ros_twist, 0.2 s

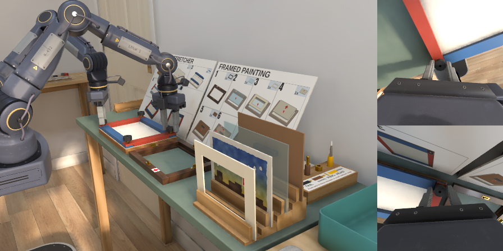R 553 -277 54, 0 0 -100, 39 -92 0, 38. L 392 -26 55, 0 0 -100, -47 -88 0, 29. Base. Camera -1 -1338 440, 48 82 -31, 85 -52 -5

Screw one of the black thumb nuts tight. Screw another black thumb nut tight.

right_twist: {linear: {x: 0.000, y: 0.000, z: 0.000}, angular: {x: 0.00, y: 0.00, z: 0.00}}
right_gripper: {position: 0.038}
left_twist: {linear: {x: 0.000, y: 0.000, z: 0.000}, angular: {x: 0.00, y: 0.00, z: 0.00}}
left_gripper: {position: 0.040}
cmd_vel: {linear: {x: 0.000, y: 0.000}, angular: {z: 0.00}}
